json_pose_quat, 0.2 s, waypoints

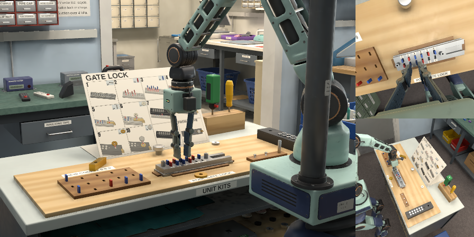R 403 173 958, 0 0 -100, 1 -100 0, 22. Base. Camera -841 912 1395, 84 -49 -23, -50 -86 0
{"arm": {"position": [0.403, 0.173, 0.958], "rotation": [0.001, -1.000, -0.003, 0.000], "gripper": 0.022}, "base": [0.000, 0.000, 0.000]}

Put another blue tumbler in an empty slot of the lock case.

{"arm": {"position": [0.398, 0.209, 0.965], "rotation": [0.000, -1.000, -0.003, 0.001], "gripper": 0.024}}
